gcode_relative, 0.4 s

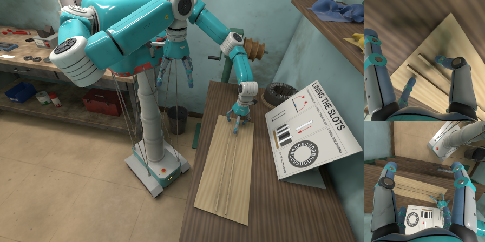R 402 -124 1282, 0 0 -100, 0 100 0, 126, tips 0 -73 123, 72 0 123, 0 72 123, -72 0 123. L 529 211 928, 0 0 -100, 88 47 0, 59, tips 0 37 123, 96 0 108, 0 -36 123, -96 0 108. Base. Camera 804 -490 1605, -50 50 -71, 69 73 3

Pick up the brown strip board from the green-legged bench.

T2 G91 G1 X0.1 Y-0.1 Z-1.6 A0.0 B0.0 C0.0 S49.2
T2 M100 (thumb) 0.0 -5.0 -0.8
T2 M100 (middle) 0.0 6.1 0.1
